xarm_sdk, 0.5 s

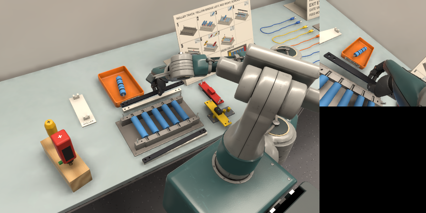R 514 -195 96, 1 1 -100, 99 -16 0, 11, tips 15 34 125, 24 60 125, 6 60 125, -10 40 57, -21 41 51. Base. Camera -61 294 865, 50 -43 -75, -61 -79 6
arm.set_servo_cartesian([514.4, -195.4, 95.8, 179.8, -0.6, 80.7])
arm.set_gripper_position(99)
arm.move_thumb(15.1, 33.8, 124.6)
arm.move_index(24.3, 59.6, 125.4)
arm.move_middle(6.0, 60.1, 125.5)
arm.move_ring(-9.6, 40.4, 57.3)
arm.move_little(-21.5, 40.6, 51.5)
base.move(0.0, 0.0, 0.0)

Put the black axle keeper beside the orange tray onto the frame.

arm.set_servo_cartesian([492.4, -178.9, 92.5, 180.1, -1.1, 81.3])
arm.set_gripper_position(0)
arm.move_thumb(16.3, 49.2, 119.8)
arm.move_index(22.8, 51.9, 122.7)
arm.move_middle(5.7, 53.3, 122.7)
arm.move_ring(-10.5, 43.1, 55.5)
arm.move_little(-21.2, 40.8, 51.1)
